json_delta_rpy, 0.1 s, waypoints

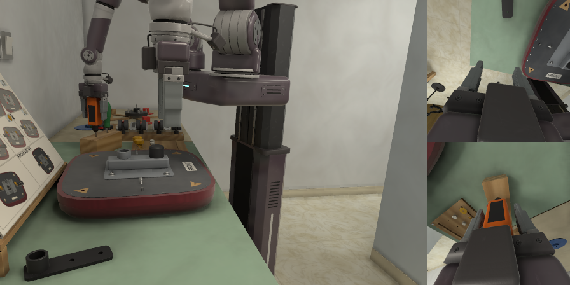R 375 -347 954, -1 -2 -100, 81 -58 1, 66. L 298 407 1069, 0 0 -100, -14 -99 0, 68. Base. Camera 452 945 1156, -40 -89 -23, -91 40 4

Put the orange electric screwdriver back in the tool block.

{"right": {"position": {"x": -0.5, "y": 0.1, "z": 0.0}, "rotation": {"roll": -0.2, "pitch": 0.2, "yaw": 0.2}, "grip": 0.79}, "left": {"position": {"x": 0.3, "y": -0.3, "z": 0.0}, "rotation": {"roll": -0.1, "pitch": 0.0, "yaw": 0.0}}, "base": {"forward": -0.1, "left": 0.0, "turn_left": 0.0}}
